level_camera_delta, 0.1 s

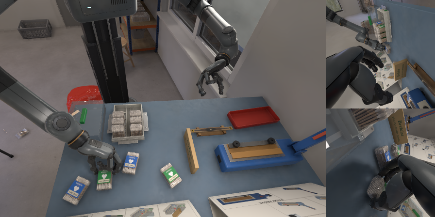R -156 592 179, 7 84 -53, 99 0 12, 46, tips 17 14 124, 26 77 125, 6 77 125, -13 40 66. L 246 464 473, 12 43 -90, 99 -1 12, 62, tips 17 -7 124, 27 -85 125, 6 -86 125, -13 -40 67. Camera 617, 6 78 62, 100 -8 0

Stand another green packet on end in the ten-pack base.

R500500500500500500483t501516498i500494500m500493498r500500498 L500500500500500500499t500500500i501500500m500500500r500500500
